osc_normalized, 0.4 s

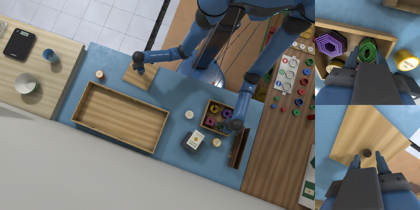R 206 -571 63, 1 -4 -100, -92 -39 0, 46. L 570 42 38, 0 -1 -100, 96 -29 0, 49. Base. Camera 647 -421 1371, -15 -1 -99, -6 100 0

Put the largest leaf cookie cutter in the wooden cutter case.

[0.000, 0.000, 0.000, 0.000, 0.000, 0.000, 0.03, -0.004, -0.001, -0.023, 0.000, 0.000, 0.000, 0.18, 0.000, 0.000, 0.000]
